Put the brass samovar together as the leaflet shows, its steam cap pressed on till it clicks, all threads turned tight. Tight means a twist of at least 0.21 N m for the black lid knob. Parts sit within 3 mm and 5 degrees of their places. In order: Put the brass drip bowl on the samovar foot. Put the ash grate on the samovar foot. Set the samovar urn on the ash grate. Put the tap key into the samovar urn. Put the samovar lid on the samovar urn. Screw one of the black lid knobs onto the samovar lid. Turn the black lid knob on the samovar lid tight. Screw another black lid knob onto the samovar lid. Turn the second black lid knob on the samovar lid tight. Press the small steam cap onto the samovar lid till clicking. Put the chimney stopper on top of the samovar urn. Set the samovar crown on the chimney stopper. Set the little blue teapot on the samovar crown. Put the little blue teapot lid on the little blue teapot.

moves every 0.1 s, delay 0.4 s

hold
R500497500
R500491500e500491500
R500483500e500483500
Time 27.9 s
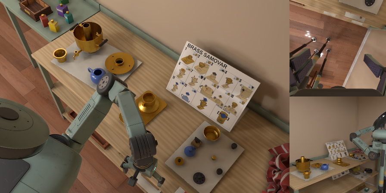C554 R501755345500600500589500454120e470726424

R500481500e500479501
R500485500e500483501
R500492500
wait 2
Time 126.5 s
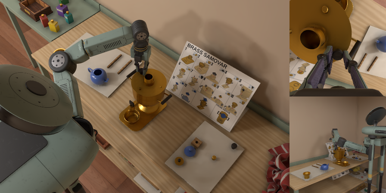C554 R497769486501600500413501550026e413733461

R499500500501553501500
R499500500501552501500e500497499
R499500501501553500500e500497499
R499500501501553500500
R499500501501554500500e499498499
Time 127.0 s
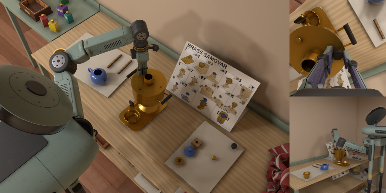C554 R497769485501600500482500598026e413733461

R500500501501553500500e500497499
R500500501501545500500
R500500501501533500500e501502501
R500500501501523500500e499492497
R501500501501519500500e499491497
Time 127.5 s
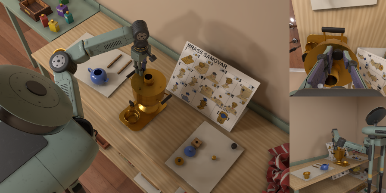C554 R497769485500600499578500563026e413733461

R501500502500516500500
R501500502500512500500
R500500501500509500500
hold
R500500501501503500500
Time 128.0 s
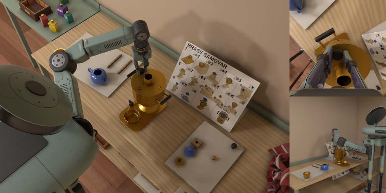C554 R497769485500600500597500525026e414732461

hold
hold
R500500501500501500500
hold
hold
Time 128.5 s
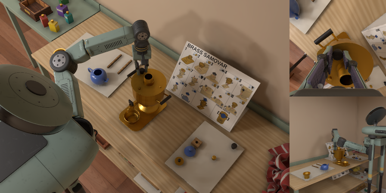C554 R497769486500600500599500514026e414732461

R500500501501501500510
R500500501501501500509
hold
hold
hold
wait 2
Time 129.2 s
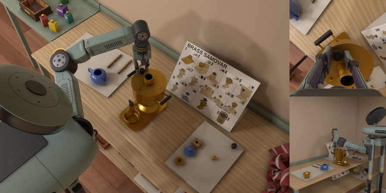C554 R497769486500600500599500513035e414732461

hold
R500500499
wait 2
R500498500
R500488500
R502477498
R510473492500496500500
R521476484499491500500
R532482476500488500500
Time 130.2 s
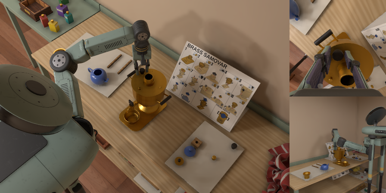C554 R497768486500600500599500513035e414731461

R539488471500486500500
R542494469500484500500
R543499469500483499503
R543504468500484499500
R543508468500484499500
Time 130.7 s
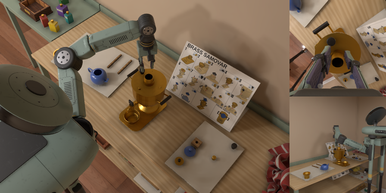C554 R506757480500600500597500524035e423725460

R543512469500484500500e540504498
R542515469500484500500e540509499
R541517470500484499500
R541519470500484499500
R539521471500484499500
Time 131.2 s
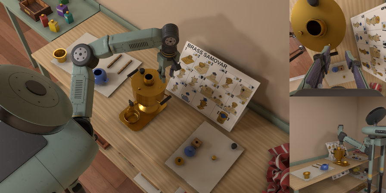C554 R531758462500600500584500554038e447720459

R539523471500484499500
R538524472500484499500
R538525472500484499503e538521491
R537526472500484499500e538524490
R537528473500484499500e537518485
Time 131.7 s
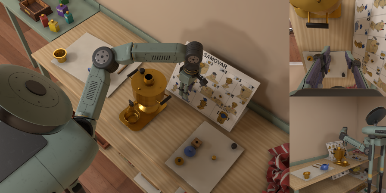C554 R554768447499600500564500577038e468723455

R537528473500484499500
R537529473500484499500
R536530474500484500500
R536531474500484499500
R536531474500484499500
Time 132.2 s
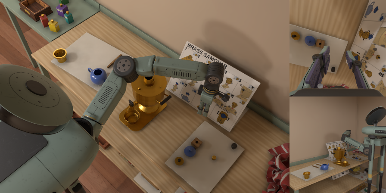C554 R574782432500600500539500592041e489732448

R536530475500484499500
R535530475500484499500
R535529475501485499500
R529523479501488499500
R522515484500491499500
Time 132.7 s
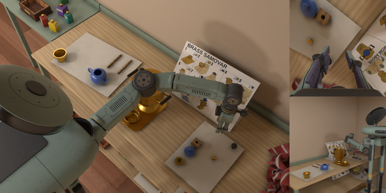C554 R594798419499600500510500599041e507741433

R513507492500495499500
hold
hold
R500500502
hold
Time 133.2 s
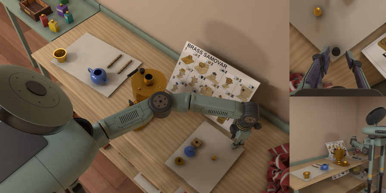C554 R609810408499600500488500599041e520750415

hold
R500509500
R500518500500500500496
R499521500
R500516500
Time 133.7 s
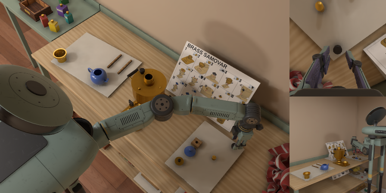C554 R610810408500600500487500599041e520750416

R500509500
R500504500
hold
R500500500500500500463
hold
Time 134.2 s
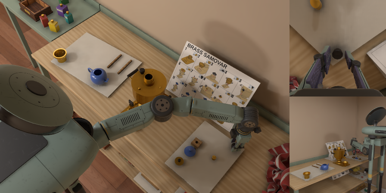C554 R609818408500600500487500599037e520754417

hold
hold
hold
hold
hold
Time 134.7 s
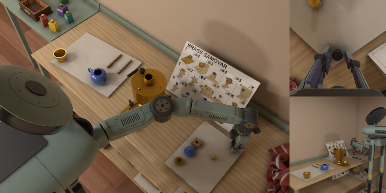C554 R609818408500600500487500599032e520754417

hold
hold
hold
R494489504500496500500
R487478508500491500500
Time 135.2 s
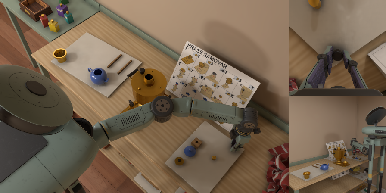C554 R609818408500600500487500599025e520754417

R479471514500487499500
R472471518499484500500
R468472521499482501500
R467472521499481501500
R467473521500482501500
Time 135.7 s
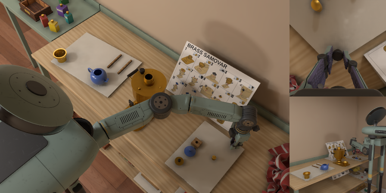C554 R606812410500600500479500598025e515748425

R467474521500482501500
R468475522499482501500
R467475522499481501500
R466475522500482501500e469485520
R466475522500482501500e469491520
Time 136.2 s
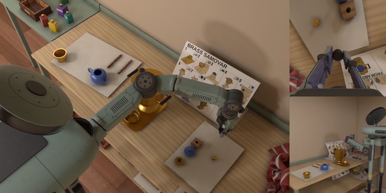C554 R590799419501600500451500587025e501738439

R467476522499482501500e469493518
R466477523499481501500e468498518
R465477523500481501500e468497516
R465478523500482501500
R465478524500482501500
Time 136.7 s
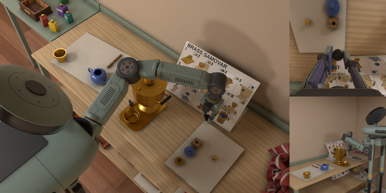C554 R571784431501600501423501564025e480728452

R465479523499482501500
R464480524499481501500e466500511
R463481524500482501500e467504511
R463484525500482501500
R463486524500482501500
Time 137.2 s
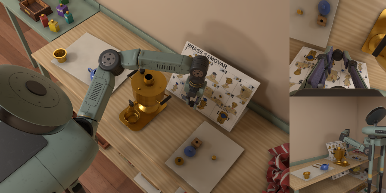C554 R552772443501600501406500535025e461724457

R463490524500482500500
R463495524500482500500
R469502521499485501500
R478507515499489501500
R489506508500494501500
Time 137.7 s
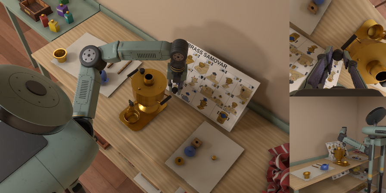C554 R532764455501600500400501502025e441722460

R496502503
hold
hold
hold
R501501500
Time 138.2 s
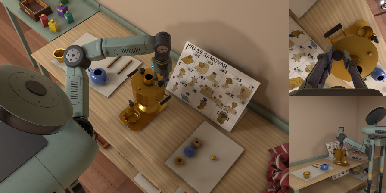C554 R520765462500600500402500481025e431722460

R501503500
R501505500
R500506500
R500506500
R500506500
R500505500
R500503500
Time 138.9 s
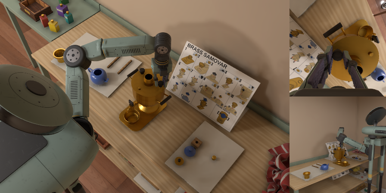C554 R520766463500600500402500481025e431723460

hold
hold
R500501500500522499500
R500501500500545499500
R500501500500555499500
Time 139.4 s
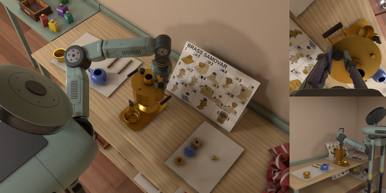C554 R520768463500600500402500481025e431724461

R500501501500555499500
R500501501500555499500
R500501501500557499500e501508503
R500501501500556499500
R500501501500556499500e498500500
